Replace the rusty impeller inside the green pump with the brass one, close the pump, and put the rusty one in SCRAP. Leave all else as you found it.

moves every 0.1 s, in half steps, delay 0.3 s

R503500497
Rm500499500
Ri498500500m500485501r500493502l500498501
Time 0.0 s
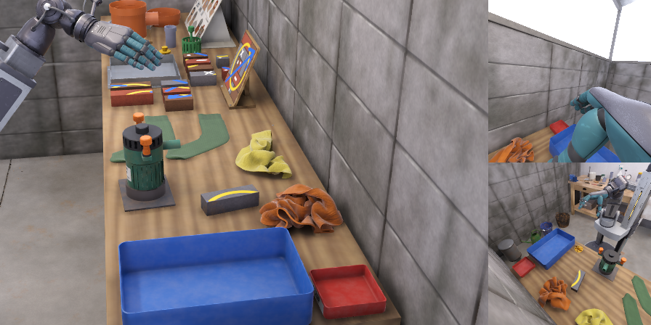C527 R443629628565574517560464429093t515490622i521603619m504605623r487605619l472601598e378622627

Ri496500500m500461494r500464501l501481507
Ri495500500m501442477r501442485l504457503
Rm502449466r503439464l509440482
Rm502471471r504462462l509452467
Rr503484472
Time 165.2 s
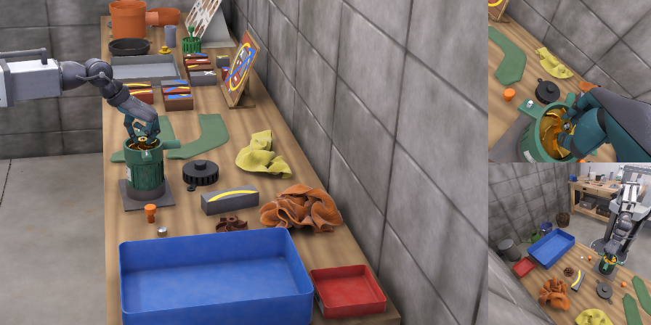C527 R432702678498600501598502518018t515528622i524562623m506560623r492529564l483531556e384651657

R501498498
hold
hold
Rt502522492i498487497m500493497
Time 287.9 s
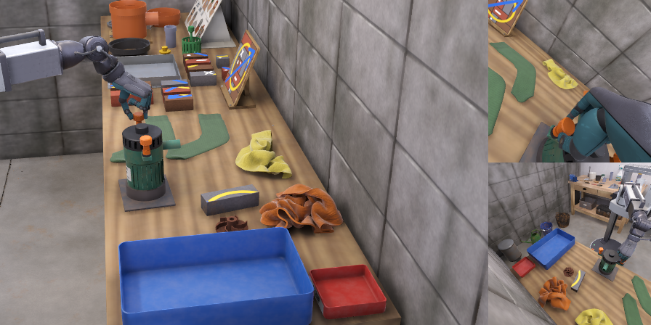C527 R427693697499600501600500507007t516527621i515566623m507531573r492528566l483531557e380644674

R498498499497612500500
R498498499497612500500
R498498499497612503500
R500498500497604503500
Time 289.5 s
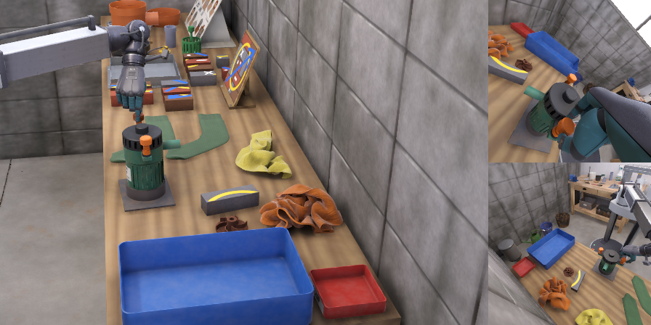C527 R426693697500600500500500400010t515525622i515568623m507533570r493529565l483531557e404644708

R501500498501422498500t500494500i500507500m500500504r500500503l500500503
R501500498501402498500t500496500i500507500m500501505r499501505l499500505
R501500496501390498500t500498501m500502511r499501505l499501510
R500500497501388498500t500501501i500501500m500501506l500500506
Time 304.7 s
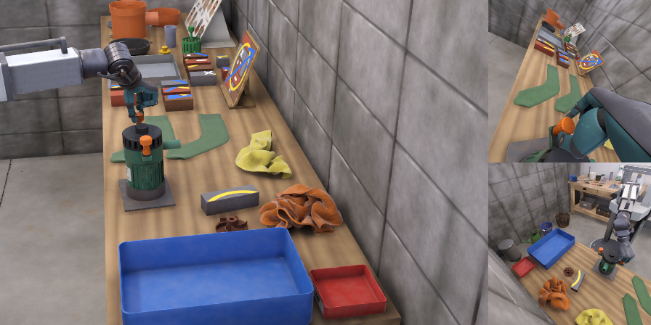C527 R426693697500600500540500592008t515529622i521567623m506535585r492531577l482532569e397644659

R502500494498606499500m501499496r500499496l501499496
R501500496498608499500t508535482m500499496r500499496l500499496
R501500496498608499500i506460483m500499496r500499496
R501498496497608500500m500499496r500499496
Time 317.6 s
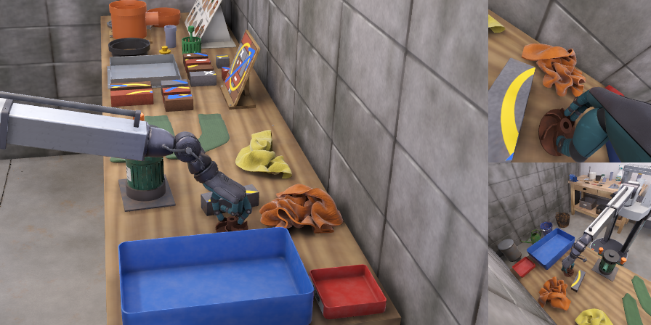C527 R493737634500600499599500486037t515521622i524573623m506574623r491531578l482532570e441682630

Rt500504500i500498500m500497500
R501500496t500508500i500495500m500494500
Rt500510500i500492500m500491500
Rt500511500i500491500m500489500
Rt500509500i500491500m500490500
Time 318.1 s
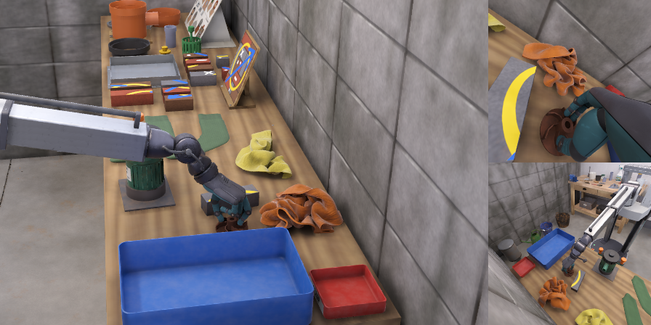C527 R493738634500600499599500486034t515523622i524572623m506572623r491531578l482532570e441683630

Rt500503498i499499500m500499499
Rt501511495i498498499m500496497r501499497l501500498
Rt502519492i498494498m499492495r501499496l502499496
Rt502520492i499492498m499490496r500499496
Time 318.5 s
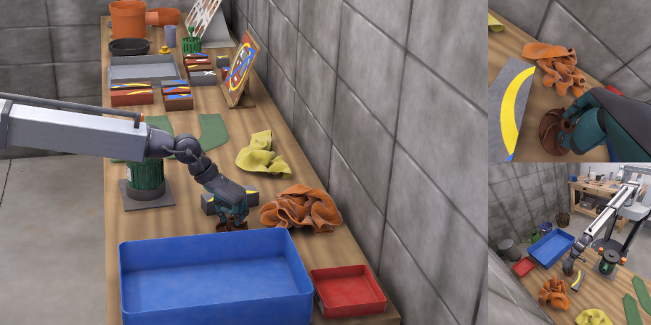C527 R493737634500600499599500486020t515530623i525565623m506565624r491531578l482532570e441683629

Rt502521492i499490497m500488496r500499496l502500496
Rr500499496l502500496
Rr500499496l501499496
Rt501517494i499492498m499490496r500499496l501499496
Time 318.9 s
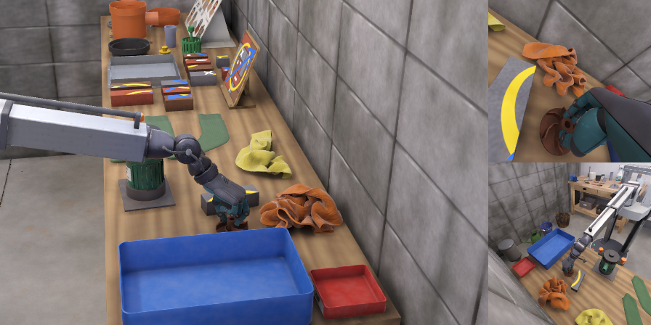C527 R493738634500600499599500486019t516532621i524566623m506565623r492530575l483531566e441683629

Rt501514495i499494499m499492497r500499496l500499496
R501494498r500499496
R501476496r500499496l500500498
R500452490502502501500t501515495m500491497r500500496l500501499
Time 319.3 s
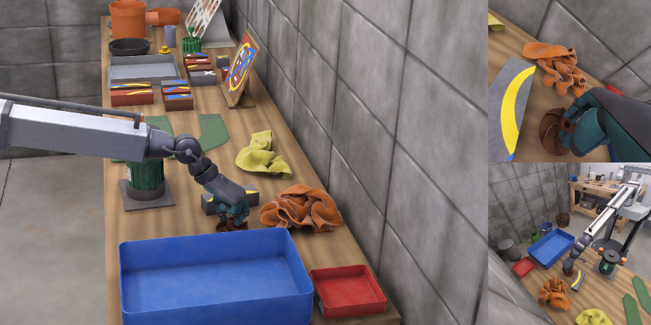C527 R493738634500600499599500486019t516531622i524565622m506565623r492529571l484530561e441683629

R501432470502506501500t501517494i499492498m500490496r500500496l500501499
R504422449500510500500t501519493i498491498m500489496
R505420429500510500500t501520492m500488495r500500497
R505426421500510500500l501500500
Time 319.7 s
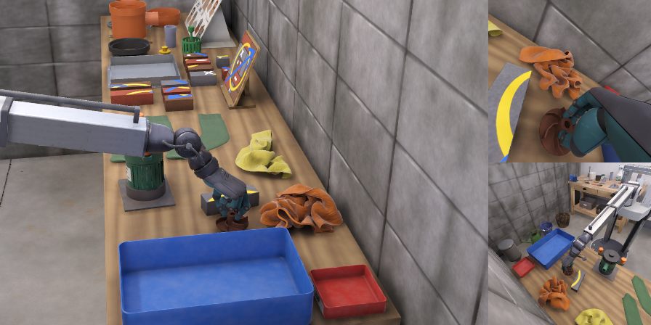C527 R493731633500600500599500485019t516531622i524566623m506565623r492528567l483530558e441679629

R506434414500510500500m499488495
R507444410500512500500
R505462406500512500500
R504478413500510500500
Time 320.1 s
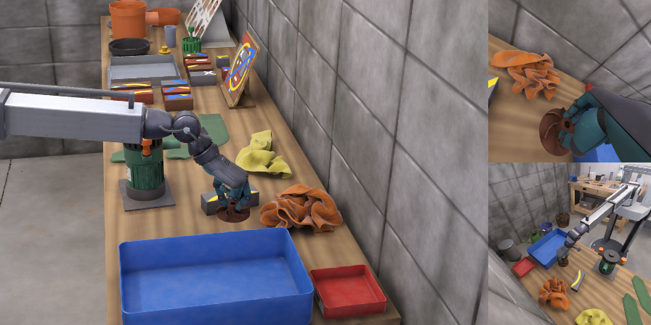C527 R494716618500600500598500478019t515531622i523566623m507565623r492528565l483531557e442665619

R505490429
R503496446498504499500
R501498470498504499500
hold
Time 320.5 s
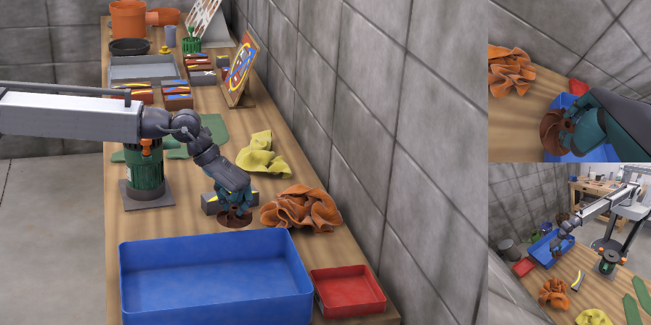C527 R496709599500600500595500470019t515532622i523566623m506565623r492528564l483531556e443658604

hold
hold
hold
hold
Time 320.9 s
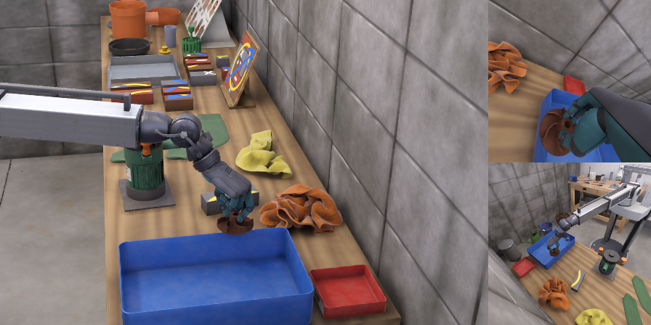C527 R496709594500600500595500469019t515532622i523566623m506565623r492528564l483531556e443658598

Rt500519493i499490498 B506498500
B515494500
B527489500
B537485500
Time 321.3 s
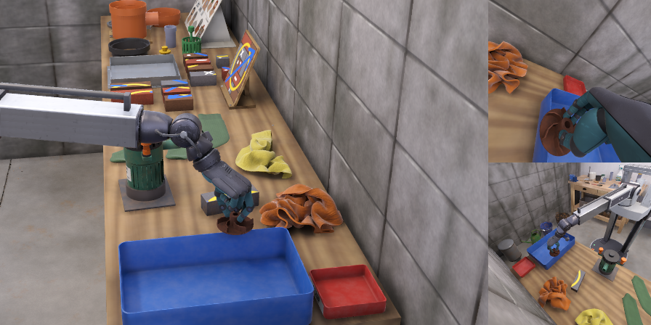C527 R496709594500600500595500469019t515532622i523566623m506565623r492528564l483531556e443658599

B545482500
B551479499
B557477499
R491490498500500500500 B559476499
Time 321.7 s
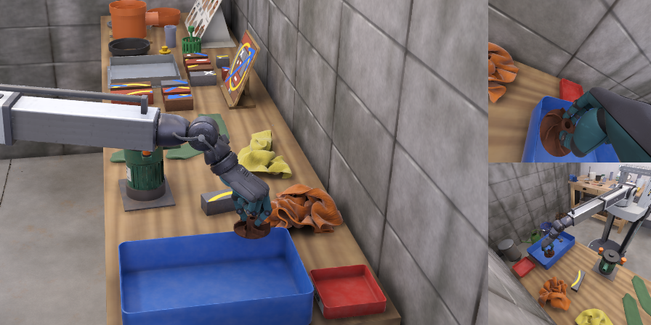C527 R509709588500600500595500469019t514531622i523565623m506565623r492528564l483531556e454658594

B558476500
B556477500
B553479500
B547482499
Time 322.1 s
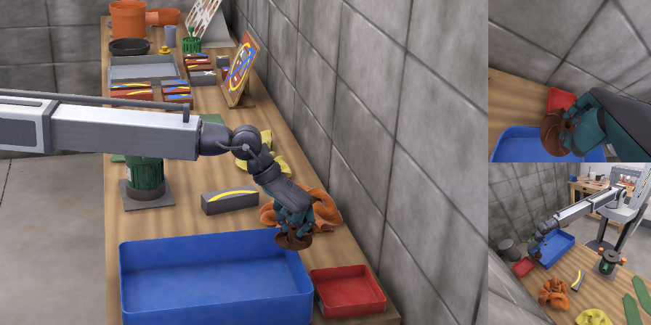C527 R532709577500600500595500468018t514531622i523565623m506565623r492528564l483531556e477657583

B538485499
Rt503520493i499492498 B528488500
B518492500
hold
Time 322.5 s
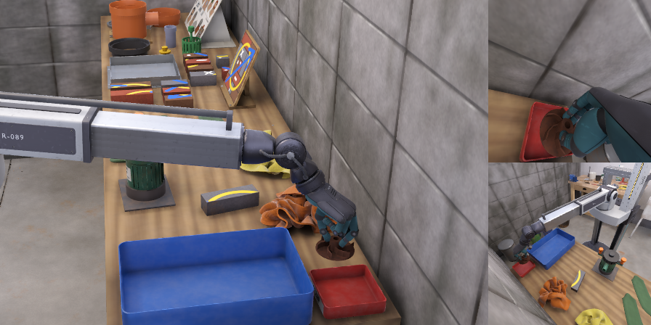C527 R554708569500600499595500468018t514531622i524565623m506565623r492528564l483531556e499658574

hold
hold
hold
hold
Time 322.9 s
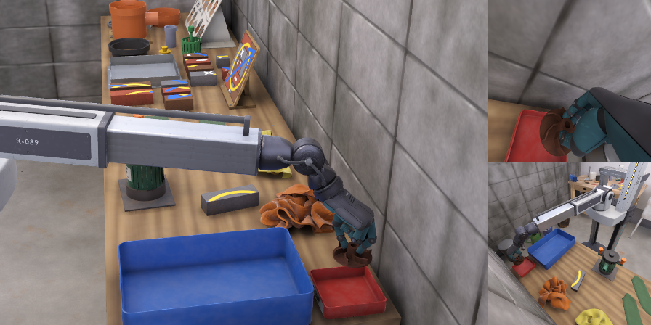C527 R560709564500600500595500468018t515532622i524565623m506565623r492528564l483531556e508658569

hold
R501502498
R501518498
R500540497
R500558497
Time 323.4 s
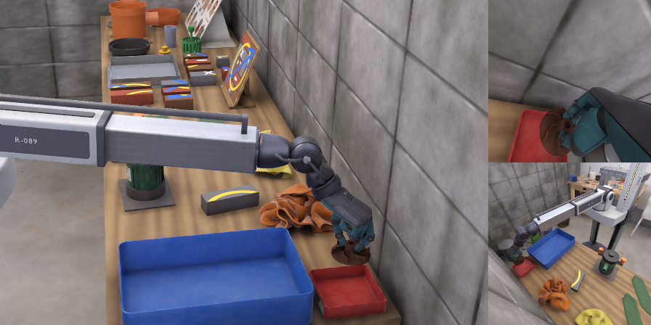C527 R560709565500600500595500468018t515532622i524565623m506565623r492528564l483531556e507658569

R500566497
R500566497
R500556497
R501546498
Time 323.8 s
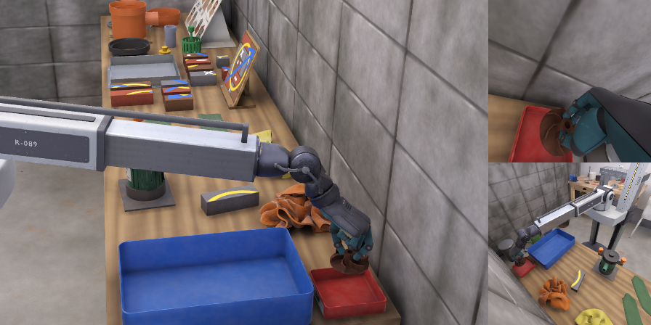C527 R559716565500600500595500468018t515532622i524565623m506565623r492528564l483531556e507664569

R501540498
R501536498
R501532498
R501520498
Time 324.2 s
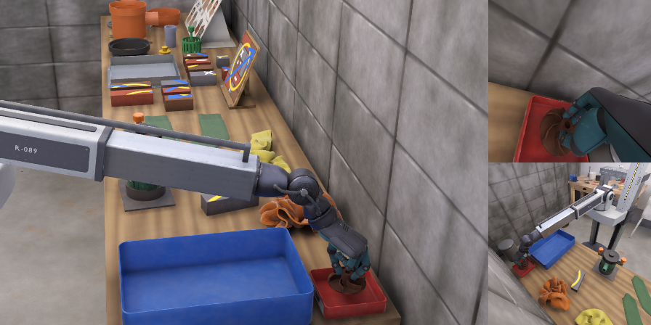C527 R559729565500600500595500468018t515532622i524565623m506565623r492528564l483531556e507675569

hold
hold
hold
hold
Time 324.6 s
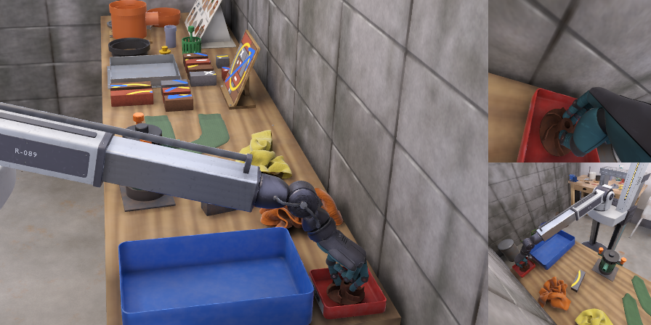C527 R559736565500600500595500468018t515532622i524565623m506565623r492528564l483531556e507681569

hold
R503500497
hold
R503500497
Rt501519493i499491498
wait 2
R501502498
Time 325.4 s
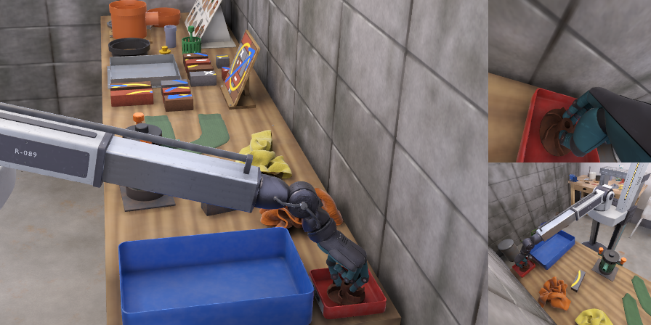C527 R559736565500600500595500468018t515532622i524565623m506565623r492528564l483531556e507681569

R501506498
R501508498
R501506498
R501506498
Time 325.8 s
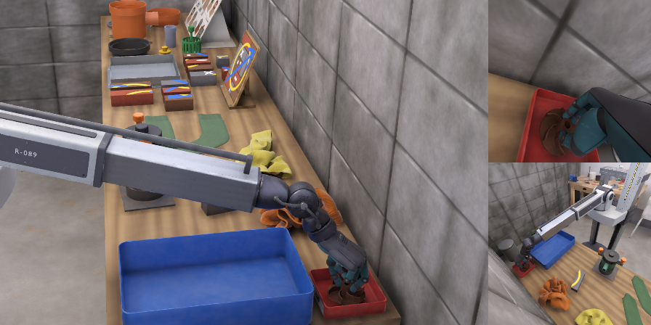C527 R559736565500600500595500468018t515531622i524565623m506565623r492528564l483531556e507681569

R501510498
R501500498
hold
hold
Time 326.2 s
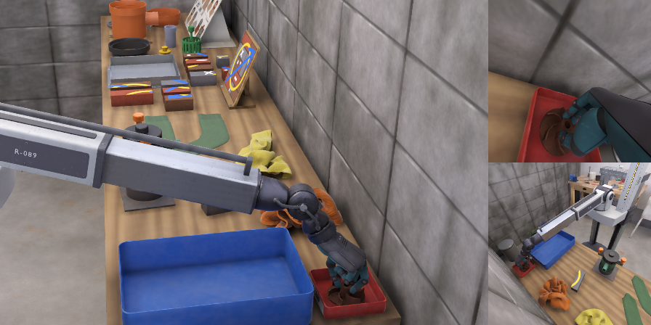C527 R559737565500600500595500468018t515531622i524565623m506565623r492528564l483531556e507682569

R503500497
hold
hold
Rt502515495i498493498m500490496
R501502498t501506498i499497499m500496498r500500499
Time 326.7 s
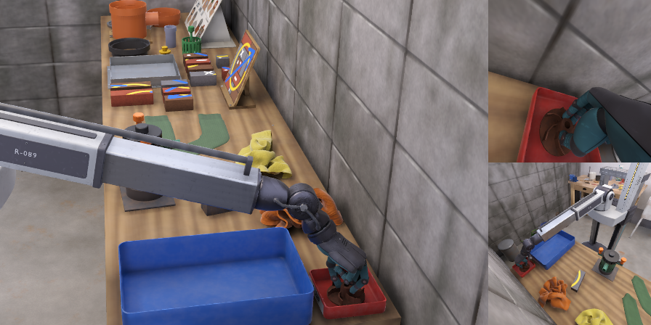C527 R559737564500600500595500468018t515531622i524564623m506565623r492528564l483531556e508682569

Rt500499500i500501500m500501500r500500501
Rr499500500
Ri500501500m500501500r500500499
Rt500500499i500501500m500501500r500500499
Rt500498500i500503500m500503500
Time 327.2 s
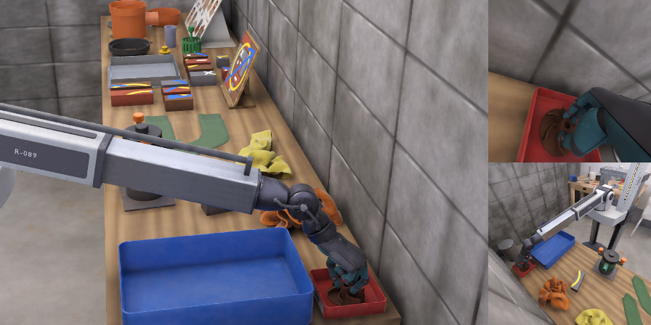C527 R559737564500600500595500468021t515530622i524565623m506566623r492528565l483531556e508682569

Rt500492500i500506500m500507500r500500503l500500502
Rt500492500i500507500m500507500r499501505l499500505
Ri500504500m500504500r499501505l499501510
Rt500498500l500501506
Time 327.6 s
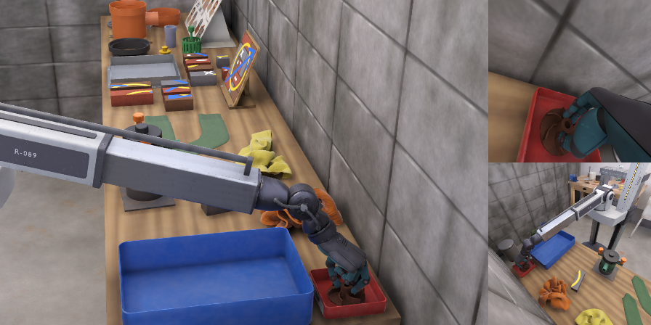C527 R559737564500600500595500468025t515528622i524568623m506568623r492528565l483531557e508682569

Rr500502505
R501498498t501499500i500502500m501501500r500502505l500501502
R501478498t501495500i500505500m501505500
R503452497503500500500t500492500i500508500m500508500r500501504l500501506
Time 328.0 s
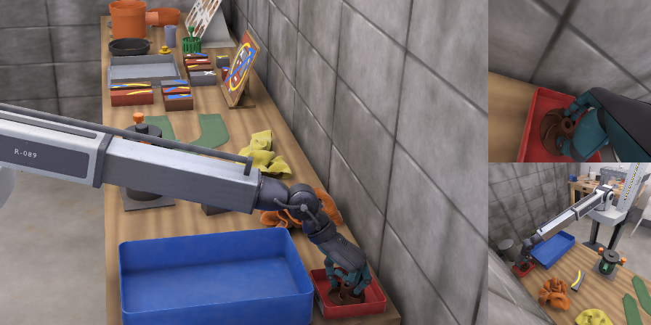C527 R559737564500600500595500468038t514521622i524573623m506574623r492529572l482531564e508682569

R503430497506502499500t500490500i499510500m500510500
R500422497510508498500t500489500i499511500m500511500
R493428496516514493500t500489500i500511499m500511500
R485438496525520489500t500488500i500510499m500511500
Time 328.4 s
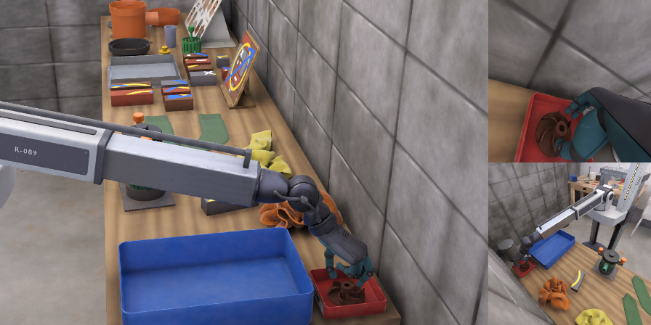C527 R559729564500600501595500468049t515516622i524580623m506580623r492531577l482532568e507678569

R474446494529524487500t500489500i500510498m500511500
R465450495527524486500t500489500i500510498m500511500
R457454498526522485500t500490500i500509498m500510500
R454456499524522483500
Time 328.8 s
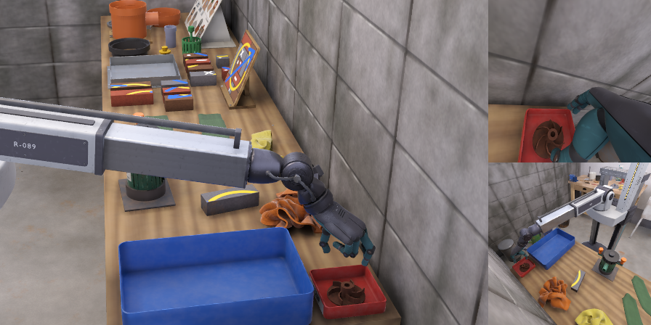C527 R557714565507599515590500457077t515502622i524593622m506594623r492532579l482532570e503665566

R456458497523522485500
R459462497521520487500
R468470497517516488500
R478480498512510492500
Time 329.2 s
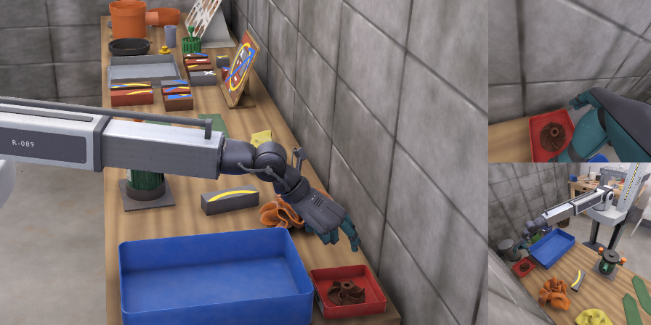C527 R548703565522593530582499442093t515490622i524603619m507605623r492532579l482532570e489658564

R491490498507506495500
hold
hold
hold
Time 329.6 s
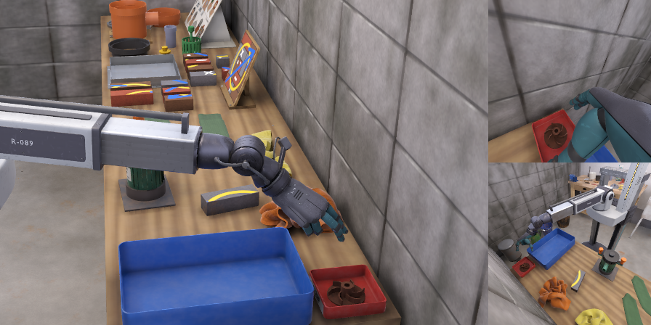C527 R542697565533587537575500434093t515490622i524604619m507605623r492532579l482532570e478655563

R501502498
hold
hold
hold
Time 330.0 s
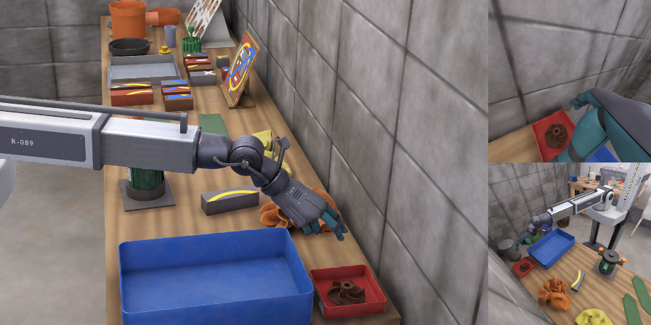C527 R542697565534586538575500434093t515490622i524604619m507605623r492532579l482532570e477655563

hold
hold
hold
hold
